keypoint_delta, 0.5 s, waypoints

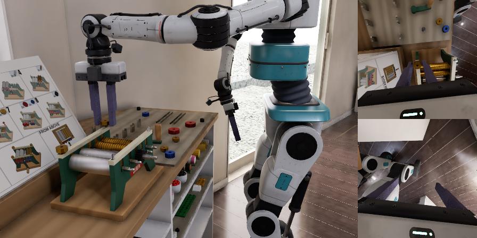R 271 559 1510, 28 94 -19, 10 16 98, 128. L -213 279 891, 0 100 1, 97 0 -26, 34. Base. Camera 1175, -1 30 95, 100 2 0

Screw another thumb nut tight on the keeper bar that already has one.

R500500500 L500500501489500554510501443 B500500500
